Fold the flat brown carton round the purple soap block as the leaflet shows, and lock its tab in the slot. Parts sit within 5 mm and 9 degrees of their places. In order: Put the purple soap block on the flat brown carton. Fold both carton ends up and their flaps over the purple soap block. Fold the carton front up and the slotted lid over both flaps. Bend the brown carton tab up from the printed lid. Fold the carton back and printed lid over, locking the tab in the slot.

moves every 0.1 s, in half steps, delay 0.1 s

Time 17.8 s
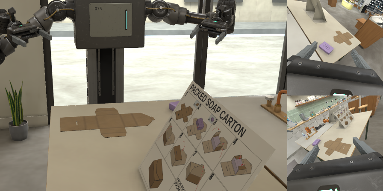C519 R399566610576521439436510424110e321597683 L567568647447540425417490554110e614564756

hold
B504500499
B515500497
B530500495
B544500493
B554500491
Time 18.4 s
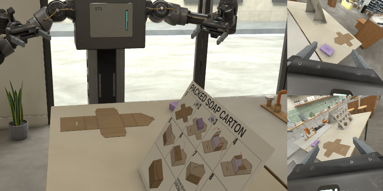C519 R399566603576521438435509424110e322597678 L568567639446539426417490555110e616564749

B560499490
B561499489
B556500492
B549500493
B537500493
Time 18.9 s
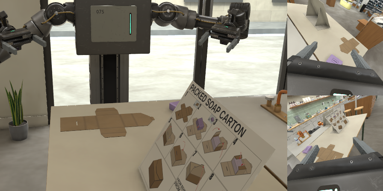C519 R401567572573522436433510427110e326597649 L571568602443540428419490558110e623564710

B523500495
hold
hold
hold
hold
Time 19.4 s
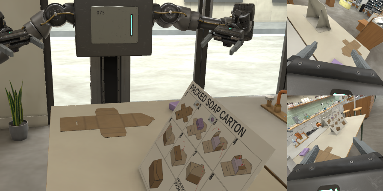C519 R401566568573521435432509427110e327597645 L571568596443540428420490559110e624564702

hold
hold
hold
R510508492500492506460 L492510500506492498500
R522518480502486512460 L484524494512484498500
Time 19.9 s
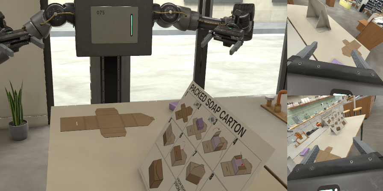C519 R402567567574522436433509426110e327596644 L571569596444541428418489557110e624564702

R535526469504478518460 L476536490516476498500
R539530467504474522460 L474540492520470496500
R543530465504472524460 L472542494522468496500
R543532467504472524460e511442432 L472540494522468496500
R541534465504472524460e513436434 L472542494524468494500e490500404
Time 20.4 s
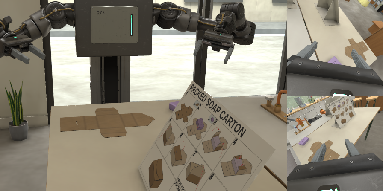C519 R412575558580539455451500413047e329585628 L564579594465555424407484532110e623568688

R537534465504472524460e521440434 L476540496522468494500e486478404
R535528469502474522467e529448436 L478536500520472496500e483468412
R532526473502478520500e531454440 L478534500518474496500e485452422
R530524474502480518500e535458445 L478534502518476496500e485426426
R526524476504478518500e539460447 L478534502518476496500e483408432
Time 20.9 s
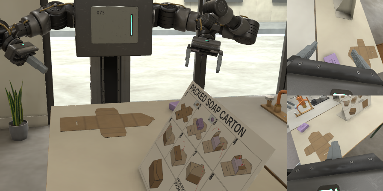C519 R421582550579555474472495404000e336572613 L558588593486569429401484505110e619557667

R524526476504478518500e543460447 L478538504518476498500e473400430
R524528478502476520500e549458447 L476544508520474496500e455396419
R526534478502474524500e555452445 L474552512522470496500e436396401
R526544478504474526500e561448447 L472560518524468496500e414404393
R528558478504472526500e569446447 L470572524524466494500e400424386
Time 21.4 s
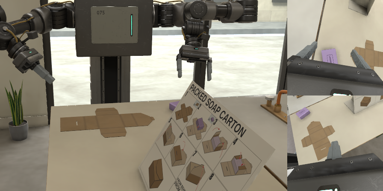C519 R428591544571570493495495400000e349560599 L551600595504580441403488478110e606532644

R524574484504472524500e563454457 L471582534524468494500e386448390
R516584494504472524500e559460465 L473590546524468494500e378464396
R508582502502476522500e550470473 L479584552520472496500e385478416
R504570506502480520500e542480479 L487576554516476498500e405492436
R502544504500488512500e528488486 L493550538512486498500e439498463
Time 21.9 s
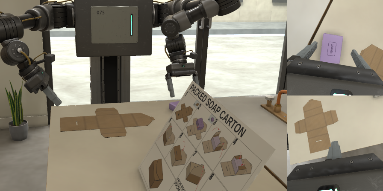C519 R432611543556582510519499402000e363551590 L545621606521589459412498453110e577524621

R500518502500494506500 L498522520e472500484
Le496498498
L500500502
L500500500500500500492
L504516492e504508498
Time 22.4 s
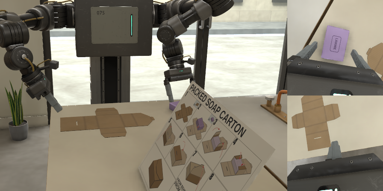C519 R432613543553584512522500402000e365551589 L545624608522590461413500450110e573524619

L510538484e514530498
L514548480e522544500
L512544482e524544502
L508528488e514528502
R500498502 L502512494
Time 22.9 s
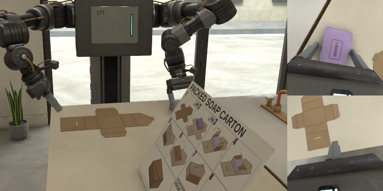C519 R432613543553584512522500402000e365550589 L548634604522590462413500450102e577533619

hold
L500498500500500502464
L500500502
L500500502500500500500
hold
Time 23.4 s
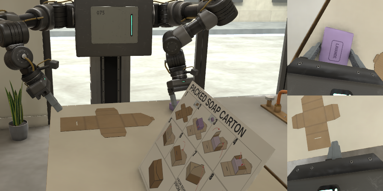C519 R432613543553584512522500402000e365550589 L548634604521590462413500450084e578533619

hold
L500482500
L500458500
L500440498
L498436500
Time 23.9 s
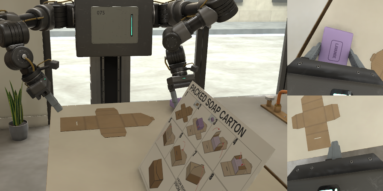C519 R432613543553584512522500402000e365550589 L548627604522590462413500450084e578526621

L500454502
hold
L502496500
hold
hold
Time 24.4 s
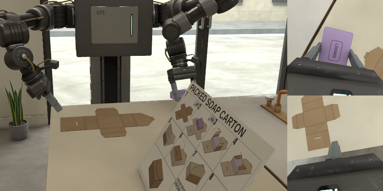C519 R432613543553584512522500402000e365550589 L548622604522590462413500450084e579521623

hold
L472498492500502500500
L444498479500506500500
L416498469500508500500e417492459
L403498464500510500500e407492460
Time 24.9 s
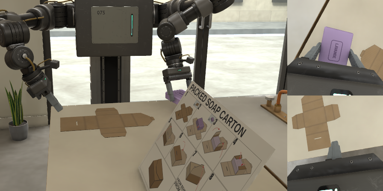C519 R432613543553584512522500402000e365550589 L538622600520590461412500453084e569521618

L397498462500512500500e405496464
L397498462498512500500
L397496460498510502500
L397496460500510502500
L397496460500512500500
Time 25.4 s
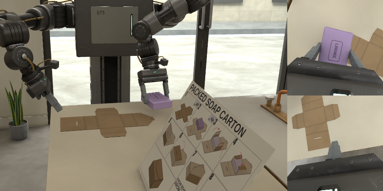C519 R432613543553584512522500402000e365550589 L511622590517590459408500462084e546521610

L395498462500512500500e414504489
L395498462498510500500
L397496462498510502500
L399498462498512502500
L405502462500512500500
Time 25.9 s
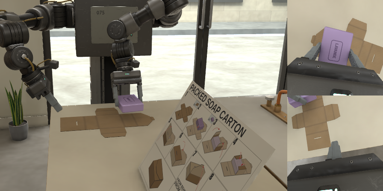C519 R432613543553584512522500402000e365550589 L487622581513590458405500470084e528523608

L418514469500510500500
L440528479498510500500
L470538490498508502500
L492536496
L502522500500502500500
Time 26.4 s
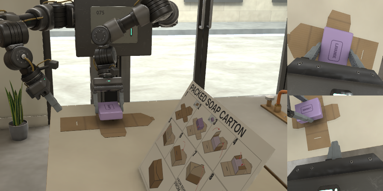C519 R432613543553584512522500402000e365550589 L471629575509590457402500478084e514532608

L502508502
hold
hold
L502508500
L504518498
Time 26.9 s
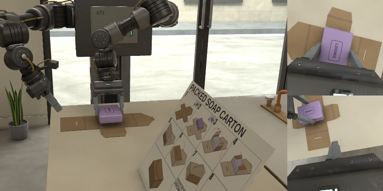C519 R432613543553584512522500402000e365550589 L471631576510590457402500479084e514533607

L502518498
L500512500
hold
L500502500500500500526
hold
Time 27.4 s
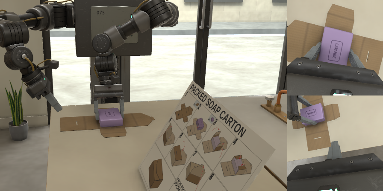C519 R432613543553584512522500402000e365550589 L471634575509590457402500479084e514536607

hold
hold
R502500500 L500494502
R514504500 L500470504
R526508498e514492494 L500446508500502502500
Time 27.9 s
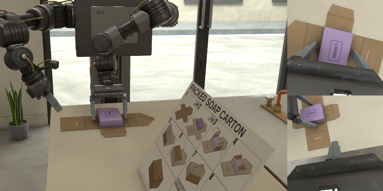C519 R433613543553584512522500402000e366551589 L471632575510590457402500479110e514534607

R538510497e522486490 L500438514498510502500
R546510497e528488490 L498446522496518502460
R550512497500502500500 L494462526496526502460
R550514495 L494480526496534504460
R548514495 L494490526494536504460
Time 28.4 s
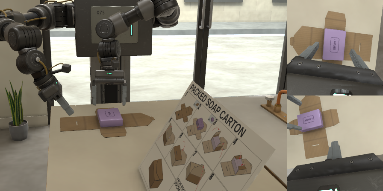C519 R444616542553584512521500402000e373550586 L470620581499589454400498497086e521525608

R550514495 L494492528494538504460
R552512497 L494492530494538504460
R550514497 L494494530494538504460
R550514495 L491496532494538506460
R548514495 L492498530494538506472
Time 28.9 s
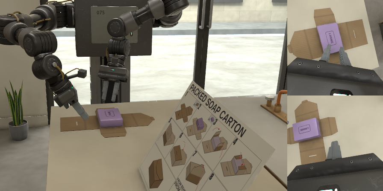C519 R457620541553584512521500402000e384552583 L468619588480586452405495531014e531524608

R550514495 L494498530494538504500
R550514497 L493500532494538504500
R550512495 L493502534494536506500
R548512495 L493506534494536506500
R550514495 L493508536494538504500
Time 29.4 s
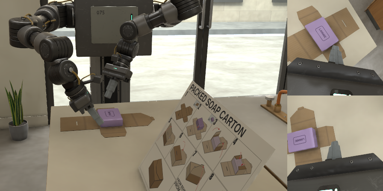C519 R470623539553584512521500402000e397554581 L467619597462582457421494560000e545530608

R548514497 L493510536494538504500
R546512497 L493512536494538506500
R540512497 L493516538494538506500e556550509
R534512497 L493516538494538504500
R528514498 L493516538494538504500
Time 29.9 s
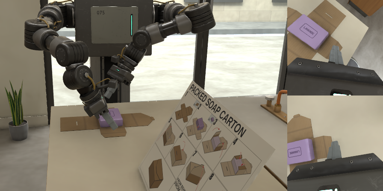C519 R480627538553584512521500402000e407555581 L465622605447578467443496582000e556540609

R520516498 L493516536494538504500
R514518500 L495518536494538504500
R508518500 L495520532494538506500
R502520500 L496524528494534504500
R500520500 L498532518496522502500
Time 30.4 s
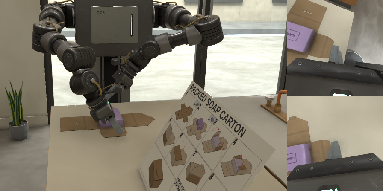C519 R484631538553584512521500402000e414557582 L464627614436575483473499596000e566552612

R500520502 L498538512
R500518502 L500536504
R500514500 L502528500
R500506500 L502516498
hold
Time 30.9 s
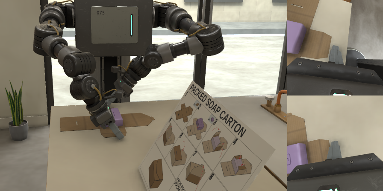C519 R484635538553584511521500402000e415560583 L464635616434574486480500598000e568563614

hold
R498502508 L498502494502498500500
R498500516 L496500490500496500500
R498500520 L496500486e494488494
R498498514 L496500486e494490496
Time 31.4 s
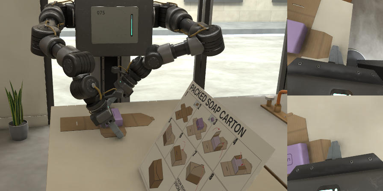C519 R484635541553584511521500402000e411561582 L463635615434574485478500598000e568562614

R498494508 L500496492
R500490506 L502492496500498500500
R500486506 L502484494
R498480508 L502478492
R498474512 L502472488
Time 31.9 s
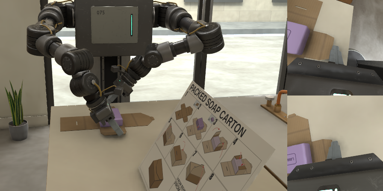C519 R484632542553584511521500402000e408559582 L463632614435574486478499598000e568559613

R498472512 L502472490
R500488498 L500488502
R502510486 L496512516
R504530484 L496530516
R504534490 L498534510
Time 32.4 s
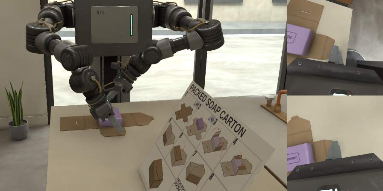C519 R484632541553584511521500402000e410559582 L463632615435574485478500597000e567559613

R500522502 L500520498
R496502510 L502504490
R496484512 L502486488
R498474512 L502474490
R496468516 L504466484
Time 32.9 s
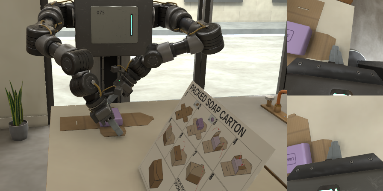C519 R484632543553584511521500402000e407559582 L463632613435574485478500597000e568559613

R494466524 L506466476
R493466532 L508468470
R492472530 L506472472e504464500
R494488506 L502478498
R496504476 L498484530498500498540
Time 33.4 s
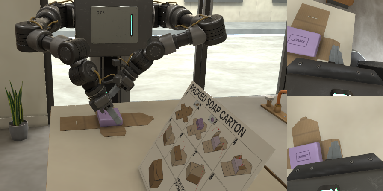C519 R482625548553584511521500402000e399557581 L465624608435574485478500597000e569551613

R497514458 L503486534488500496540
R495520458 L512486518474500494540
R495524468 L520494492468500493540
R494524478 L524502470468500491540
R496520488 L527510456468500491540
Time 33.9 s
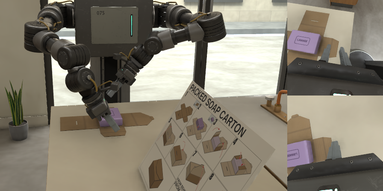C519 R480630539553584512521500402000e408557582 L468622609438573470478521595044e569550613

R498514494 L523512454468500493540
R500508500 L514510472480500496540
L506502490492500498530
R500500500 L500500498
hold
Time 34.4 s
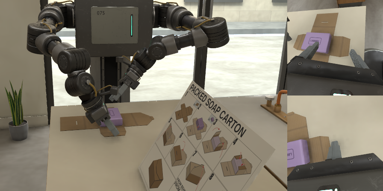C519 R480632538553584511521500402000e409558582 L471624603441570459479536591102e573555615

hold
L496504508506500502460
L490508516512500502460
L486512524516500504460
L482512528520500504500e486498492
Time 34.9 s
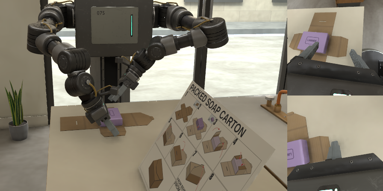C519 R480632538553584511521500402000e409558582 L470625606440571464479529593087e571555614

L482514530522500504460e484498492
L482514530522502504460e488504494
R502504502 L481516532522502506460e492512498
R506504504 L482514530522502506460
R508508504 L484514528522500504460
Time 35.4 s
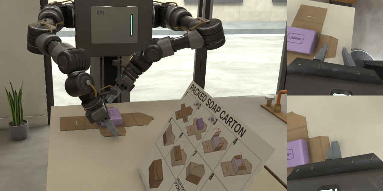C519 R481633539553584511521500402000e410558582 L465629614436574479479509597033e568557613

R508510506 L486516524520500504468
R508510504 L490518516
R510508504 L494520508504500502500
R510508504 L498520504
R506506504 L500518500
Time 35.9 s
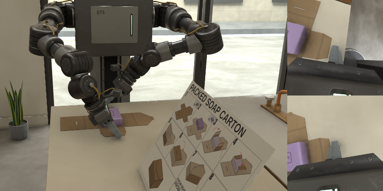C519 R483635540553584511521500402000e411560582 L463634617435574486479500598000e567562613

R502502508 L502510494
R500502512 L502504490
R498502510 L504502486
R498502508 L504502484
L502502488
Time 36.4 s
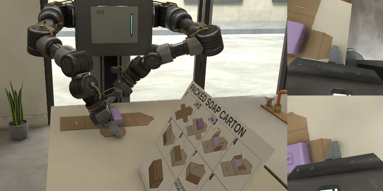C519 R483635542553584511521500402000e409561582 L463635616434574486479499598000e568563614

hold
hold
R500500502 L500502494
R500500504 L500502492
L500500492
R498500504
